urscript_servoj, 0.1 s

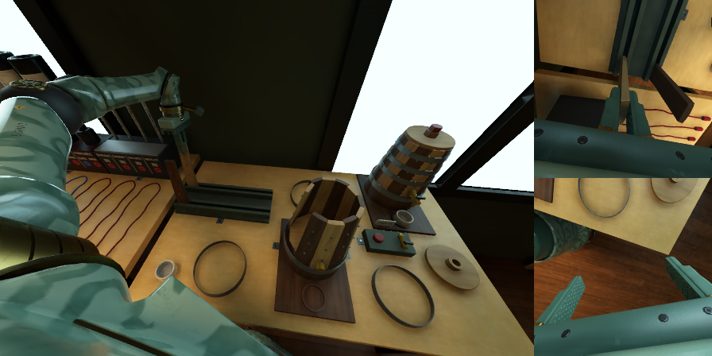R joints 115 79 -96 125 -122 119 132, 374 -357 289, 1 0 -100, 81 -59 1, 110. L joints 112 66 -117 61 -111 109 70, 466 568 208, -15 -6 -99, -91 -38 17, 10. Torso joints 316. Base. Head 29 45. Camera 146 40 594, 62 34 -71, 49 -87 0
servoj([2.0069, 1.3856, -1.6752, 2.1852, -2.1324, 2.0812, 2.2996]) # right
rq_move(0) # right
servoj([1.9464, 1.1537, -2.0421, 1.0681, -1.9295, 1.8939, 1.2266]) # left
rq_move(232) # left
set_torso([0.316])
set_base([0.000, 0.000, 0.0000])
set_head([0.5069, 0.7881])

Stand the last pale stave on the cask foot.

servoj([2.0024, 1.3866, -1.6773, 2.1852, -2.1326, 2.0749, 2.3015]) # right
servoj([2.0400, 1.1851, -2.0488, 1.2079, -1.9847, 1.9638, 1.2987]) # left
rq_move(255) # left
set_torso([0.318])
set_base([0.000, 0.000, 0.0001])
